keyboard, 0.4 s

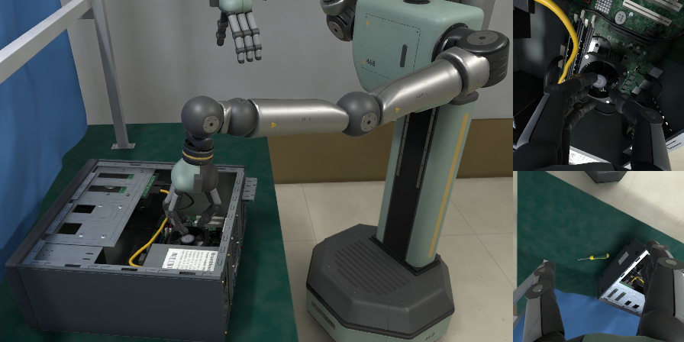R -55 323 1100, 0 100 0, 52 0 -86, 126, tips 0 -75 145, 23 74 147, 0 74 147, -23 74 147. L -140 581 745, -17 98 -7, 96 18 20, 30, tips 0 25 145, 23 -11 147, 0 -23 147, -23 -11 147. Camera 705, 0 52 85, 100 0 0

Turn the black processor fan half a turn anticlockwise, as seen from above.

L> a3 f13 w1 x1
